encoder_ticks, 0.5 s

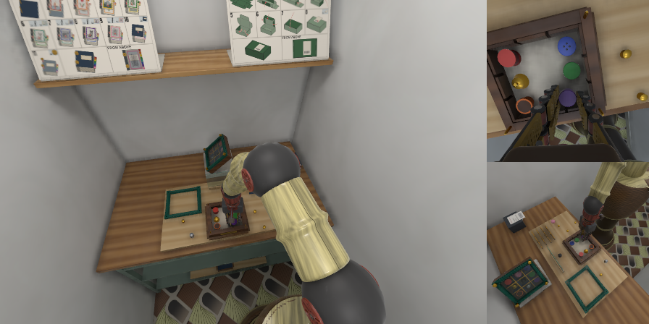R joints -33 28 33 92 0 27 25, 491 301 69, 0 0 -100, 13 -99 0, 30. Torso joints 338. Base. Camera 57 205 988, 67 8 -74, 12 -99 0
1671,2364,2429,3092,2049,2354,2338,30,338,0,0,2048

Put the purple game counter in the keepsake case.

1671,2387,2437,3079,2048,2336,2332,45,338,0,0,2048
